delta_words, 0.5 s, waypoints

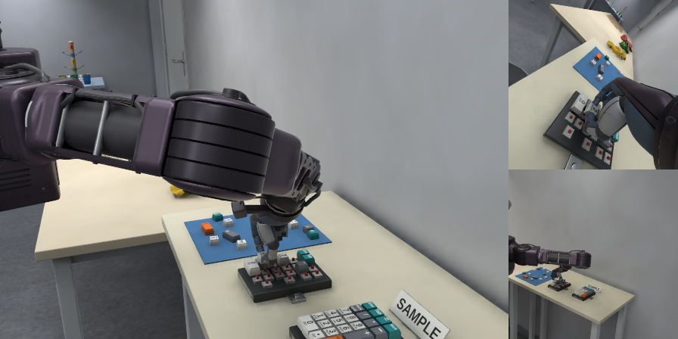R 3 388 780, 0 100 0, -30 0 95, 6, tips 15 26 90, 15 52 92, 5 37 53, -9 35 47, -18 35 43. Base. Camera 428, -1 29 96, 100 4 0

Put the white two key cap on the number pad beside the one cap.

R right 1 down 4 away 1 tipaway 0 close 6t500506497i501493497m500500500r500500500l501499500
